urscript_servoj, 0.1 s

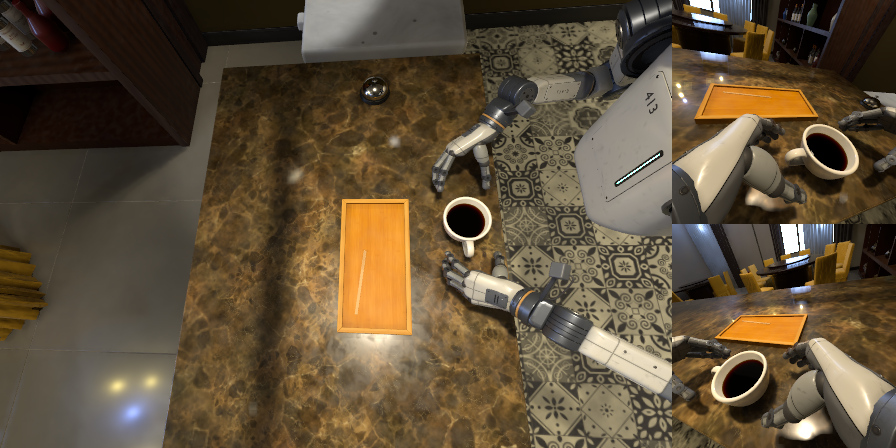R joints -30 19 -3 137 -133 55 -154, 299 -47 960, -2 75 -66, 100 3 0, 88, tips 15 -5 124, 21 98 126, 4 98 125, -12 99 122, -28 98 106. L joints -45 52 5 135 61 -26 37, 291 124 956, 2 -75 -66, -100 -4 1, 89, tips 15 5 125, 21 -99 126, 4 -99 125, -12 -99 122, -28 -99 105. Torso joints 660. Camera 503 318 1739, 11 -33 -94, -99 -3 -10
servoj([-0.5157, 0.3351, -0.0462, 2.3956, -2.3160, 0.9609, -2.6908]) # right
rq_move(20) # right
set_thumb([0.015, -0.005, 0.124]) # right
set_index([0.021, 0.098, 0.126]) # right
set_middle([0.004, 0.098, 0.125]) # right
set_ring([-0.012, 0.099, 0.122]) # right
set_little([-0.028, 0.098, 0.106]) # right
servoj([-0.7791, 0.9128, 0.0865, 2.3576, 1.0584, -0.4483, 0.6399]) # left
rq_move(19) # left
set_thumb([0.015, 0.005, 0.125]) # left
set_index([0.021, -0.099, 0.126]) # left
set_middle([0.004, -0.099, 0.125]) # left
set_ring([-0.012, -0.099, 0.122]) # left
set_little([-0.028, -0.099, 0.105]) # left
set_torso([0.660])

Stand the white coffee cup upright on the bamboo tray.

servoj([-0.5148, 0.3258, -0.0591, 2.3903, -2.3301, 0.9567, -2.6928]) # right
rq_move(24) # right
set_thumb([0.015, -0.003, 0.124]) # right
set_index([0.021, 0.099, 0.125]) # right
set_little([-0.028, 0.099, 0.106]) # right
servoj([-0.7616, 0.8957, 0.0670, 2.3558, 1.0365, -0.4599, 0.6454]) # left
rq_move(20) # left
set_middle([0.004, -0.099, 0.126]) # left
set_ring([-0.012, -0.098, 0.122]) # left
